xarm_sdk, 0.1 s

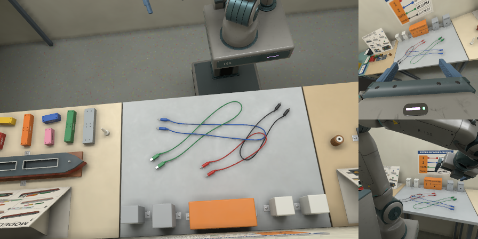R 123 -282 388, 82 18 -55, 0 -95 -32, 110. Base. Camera 823 -238 1155, -35 -6 -94, 12 99 -10
arm.set_servo_cartesian([123.1, -282.3, 387.6, -149.9, -50.6, -24.3])
arm.set_gripper_position(850)
base.move(0.0, 0.0, 0.0)

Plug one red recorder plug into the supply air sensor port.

arm.set_servo_cartesian([126.7, -282.2, 387.1, -150.0, -50.5, -24.2])
base.move(36.2, -0.8, -2.6)
